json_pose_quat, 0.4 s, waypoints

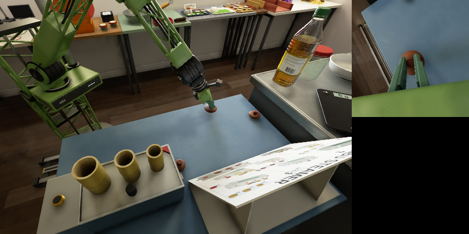R 982 274 967, 44 30 -85, 58 -82 0, 18. Base. Camera 1141 -322 1508, -37 58 -72, 85 53 -1
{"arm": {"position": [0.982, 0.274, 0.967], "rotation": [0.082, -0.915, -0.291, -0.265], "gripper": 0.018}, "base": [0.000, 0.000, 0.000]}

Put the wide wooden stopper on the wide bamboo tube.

{"arm": {"position": [0.937, 0.148, 1.023], "rotation": [0.054, -0.943, -0.186, -0.271], "gripper": 0.000}}
